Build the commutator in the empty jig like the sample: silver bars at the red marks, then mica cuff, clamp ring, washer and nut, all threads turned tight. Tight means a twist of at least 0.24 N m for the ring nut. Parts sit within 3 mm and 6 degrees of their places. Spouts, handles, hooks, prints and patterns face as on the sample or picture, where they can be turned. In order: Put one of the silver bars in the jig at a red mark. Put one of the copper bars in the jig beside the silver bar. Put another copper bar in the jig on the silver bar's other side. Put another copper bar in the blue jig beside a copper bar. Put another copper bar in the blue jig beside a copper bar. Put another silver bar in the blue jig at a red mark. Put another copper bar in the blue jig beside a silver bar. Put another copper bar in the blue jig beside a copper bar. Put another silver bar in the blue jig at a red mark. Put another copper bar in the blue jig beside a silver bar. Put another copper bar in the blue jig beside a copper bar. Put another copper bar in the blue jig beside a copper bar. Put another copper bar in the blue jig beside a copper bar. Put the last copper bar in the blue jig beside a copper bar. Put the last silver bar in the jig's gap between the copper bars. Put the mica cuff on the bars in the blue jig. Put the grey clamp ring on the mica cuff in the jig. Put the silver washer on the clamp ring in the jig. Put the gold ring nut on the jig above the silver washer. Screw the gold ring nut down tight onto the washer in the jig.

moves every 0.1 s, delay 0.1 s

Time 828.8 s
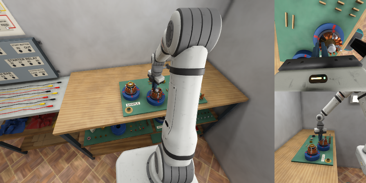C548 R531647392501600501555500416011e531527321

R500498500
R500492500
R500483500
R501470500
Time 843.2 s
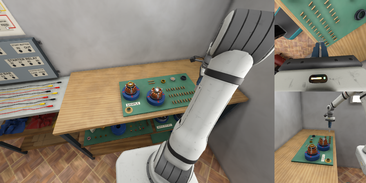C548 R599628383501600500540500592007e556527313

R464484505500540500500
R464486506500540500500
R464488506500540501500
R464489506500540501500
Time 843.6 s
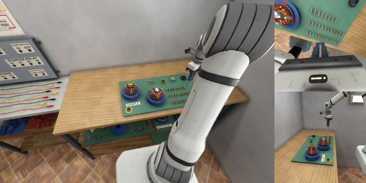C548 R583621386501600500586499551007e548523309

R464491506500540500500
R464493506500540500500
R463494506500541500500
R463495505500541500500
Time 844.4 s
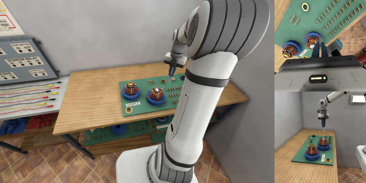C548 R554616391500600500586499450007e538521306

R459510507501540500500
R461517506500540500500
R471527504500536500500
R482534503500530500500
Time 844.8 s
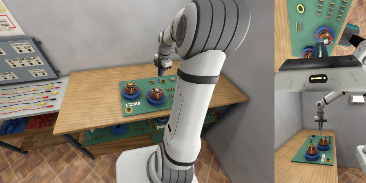C548 R536621394501600500540500408007e533522309

R493529501500519500500
R498520500500509500500
R500509500
hold
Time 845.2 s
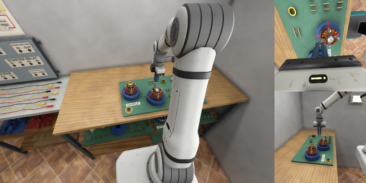C548 R533632394501600500518500402007e532524315

hold
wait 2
R500504499501500500500
R500509497
R501513495
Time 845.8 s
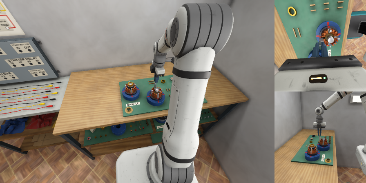C548 R533633394501600501518501402007e532525315

R501514495
R501515496
R500515498
R500513499
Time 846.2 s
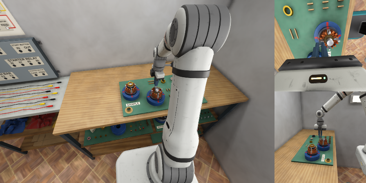C548 R533639393501600501518501402007e532525317

R500511500
R500508500
R500505500
hold
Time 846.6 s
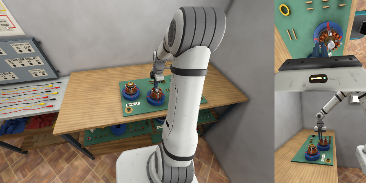C548 R533644393501600501518501402007e532527319

hold
R500501500500500500510
R500501500500500500508
hold
hold
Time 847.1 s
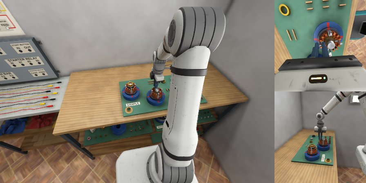C548 R533644393501600501518501402014e532527320

R500498500
R500493500
R500486500
R499475498500499500500
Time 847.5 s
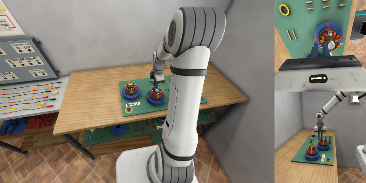C548 R533643393501600501518501402015e532527319

R494469495500497500500
R478483485500491500500
R463505474500484500500
R454520467500478500500
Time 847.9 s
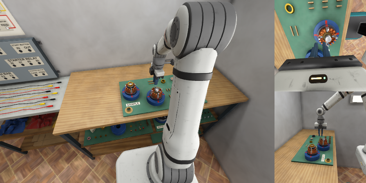C548 R529634390501600501523501403015e530523312

R454523467500476501500
R454523467499475501500
R454524468499475500500
R454525468499475500500
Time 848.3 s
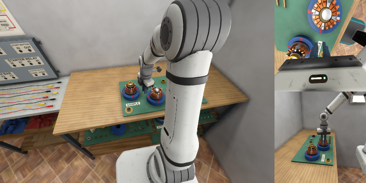C548 R511643377500600501553501415015e524522308

R456525468499476501500
R461525471500480501500
R468524476500484501500
R478520485500490500500
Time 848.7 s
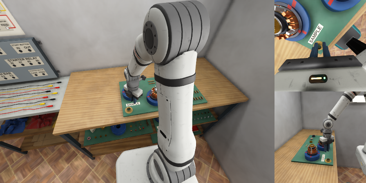C548 R493653365500600500578500437015e516523308

R488515493
R496508497
R499502499500500501500
hold
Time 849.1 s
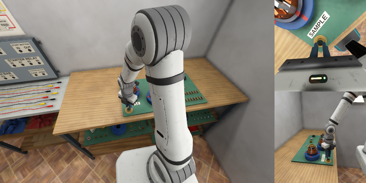C548 R487659360501600501583500444015e511525311

hold
R500502500499500500526
R500503500
R499505499
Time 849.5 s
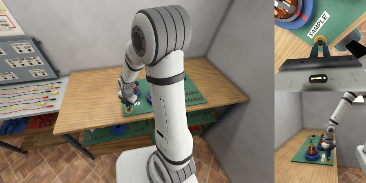C548 R486659360500600500583500445016e511525311

R499506499
R499508499
R500509500
R500509500
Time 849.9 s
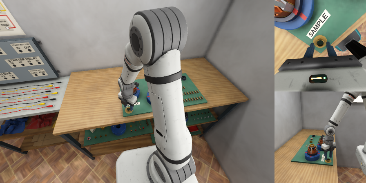C548 R486662360500600500583500445041e510526313

R500510500
R500508500
R500506500
hold
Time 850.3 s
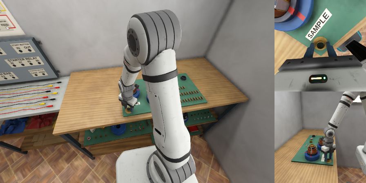C548 R486666360500600500583500445041e509528316

hold
R500500500
hold
R500500500500500500493
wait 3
